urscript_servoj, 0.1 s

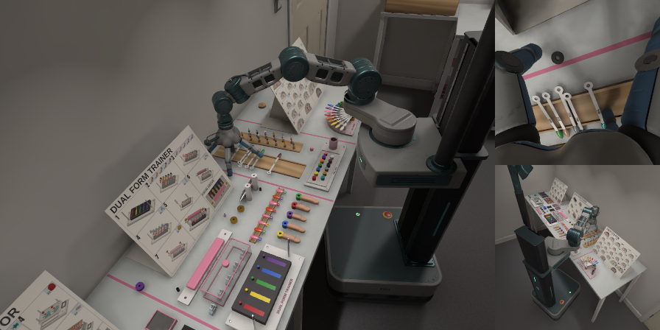R joints 48 -58 63 57 -12 59 105, 672 8 812, -1 10 -99, 9 -99 -10, 141, tips 0 -80 157, 124 0 139, 0 80 157, -124 0 138. Torso joints 582. Base. Camera 405 1003 1721, 15 -72 -68, -99 -11 -10
servoj([0.8452, -1.0194, 1.0978, 0.9892, -0.2075, 1.0375, 1.8377])
rq_move(31)
set_thumb([0.000, -0.080, 0.157])
set_index([0.124, 0.000, 0.139])
set_middle([0.000, 0.080, 0.157])
set_ring([-0.124, 0.000, 0.138])
set_torso([0.582])
set_base([0.000, 0.000, 0.0000])

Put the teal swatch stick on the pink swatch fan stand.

servoj([0.8566, -1.0375, 1.0905, 1.0046, -0.2041, 1.0283, 1.8402])
set_index([0.123, 0.000, 0.139])
set_ring([-0.123, 0.000, 0.139])
set_base([0.000, 0.000, -0.0003])
